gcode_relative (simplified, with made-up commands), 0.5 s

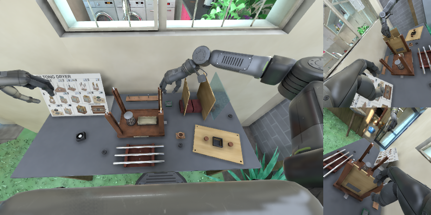R 483 -55 274, 2 11 -99, 0 99 11, 26, tips 15 26 124, 23 68 126, 6 67 125, -10 40 66, -21 39 59. L 378 449 373, 12 -17 -98, -56 80 -20, 40, tips 15 -19 124, 24 -74 126, 6 -74 125, -10 -40 66, -22 -39 60. Base. Head -2 54. Camera 66 0 712, 59 -2 -81, -3 -100 0

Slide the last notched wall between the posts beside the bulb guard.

T1 G91 G1 X61.9 Y-85.0 Z-4.7 A0.7 B1.1 C0.3 S26.5
T2 G91 G1 X0.4 Y-0.2 Z-0.1 A0.0 B0.0 C0.0 S39.6
